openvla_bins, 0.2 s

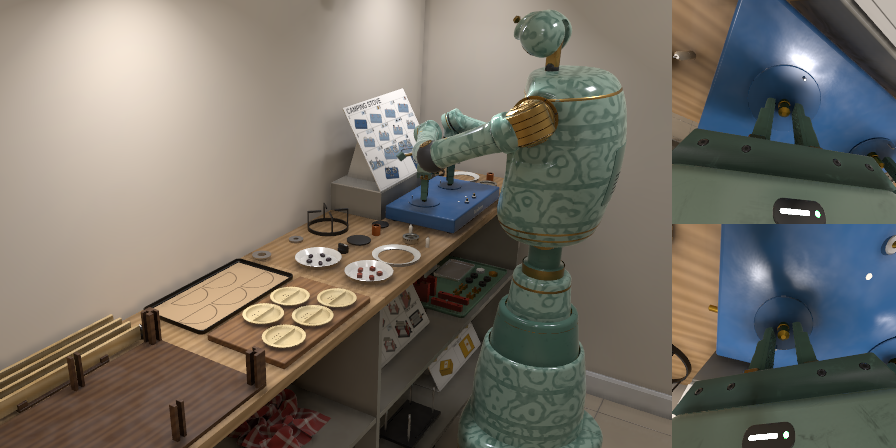R 409 -162 2488, 0 93 37, -1 37 -93, 25. L 297 -99 2328, -1 93 37, 22 -35 91, 25. Base. Camera 1706, 0 -93 -37

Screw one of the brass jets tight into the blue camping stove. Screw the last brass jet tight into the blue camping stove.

128 129 128 127 51 97 17 128 128 128 130 49 97 17 128 128 128
